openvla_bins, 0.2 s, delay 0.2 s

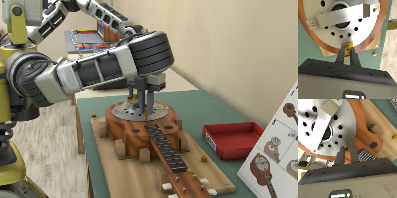R -9 34 1117, 0 95 31, 88 15 -45, 16. L -49 -21 1270, 0 95 31, -98 -5 17, 17. Base. Camera 485, 0 -95 -31

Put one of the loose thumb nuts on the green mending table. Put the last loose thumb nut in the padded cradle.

128 125 127 128 128 128 0 128 125 127 128 128 128 0 128 128 128
